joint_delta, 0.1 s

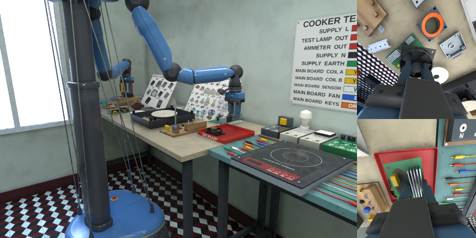R joints 46 20 76 0 -95 -39, 411 -560 112, 1 0 -100, -13 -99 0, 32. L joints 27 9 98 0 -109 1, 440 398 157, -2 -1 -100, 46 -89 -1, 31. Torso joints 789. Base. Camera -730 -1200 412, 72 65 -24, 67 -74 -2

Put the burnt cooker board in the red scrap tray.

R532535429493535518489 L501500500500500499489 B500500500
